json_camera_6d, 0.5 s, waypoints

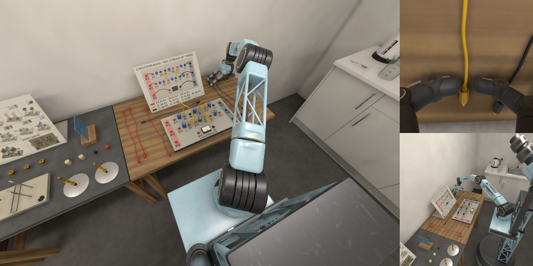R 185 -443 1249, -15 42 89, -90 32 -30, 13, tips 0 -19 155, 30 123 158, 0 18 159, -30 123 158. Base. Camera 789, 0 -56 -83
{"arm": {"position": [0.185, -0.443, 1.249], "rotation": [0.417, 0.846, -0.333, -0.897, 0.324, -0.300], "gripper": 0.013, "thumb": [0.000, -0.019, 0.155], "index": [0.030, 0.123, 0.158], "middle": [0.000, 0.018, 0.159], "ring": [-0.030, 0.123, 0.158]}, "base": [0.000, 0.000, 0.000]}

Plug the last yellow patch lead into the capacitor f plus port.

{"arm": {"position": [0.185, -0.443, 1.250], "rotation": [0.417, 0.845, -0.335, -0.897, 0.322, -0.303], "gripper": 0.022, "thumb": [0.000, -0.025, 0.161], "index": [0.030, 0.124, 0.157], "middle": [0.000, 0.020, 0.160], "ring": [-0.030, 0.125, 0.157]}, "base": [0.000, 0.000, 0.001]}
